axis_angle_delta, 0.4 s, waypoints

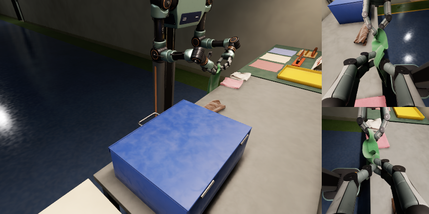R 366 -42 985, 9 77 -64, 99 1 15, 0, tips 0 -6 147, 12 4 148, -12 2 147. L 366 66 985, 8 -83 -56, -99 1 -15, 0, tips 0 9 146, 12 -5 147, -12 -5 148. Base. Camera 925 -1147 1458, -58 62 -54, 73 69 0

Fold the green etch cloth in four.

right position: 4.9 -0.2 -3.9; rotation: -0.24 -0.97 -0.08 1.3; thumb: 0.0 2.7 -1.7; index: 0.0 -2.3 -1.3; middle: 0.0 -1.9 -1.1
left position: 4.9 0.1 -3.9; rotation: 0.68 -0.72 0.18 2.3; thumb: 0.0 -2.6 -1.5; index: 0.0 2.0 -1.0; middle: 0.0 2.2 -1.2
base: 0.0 0.0 0.0
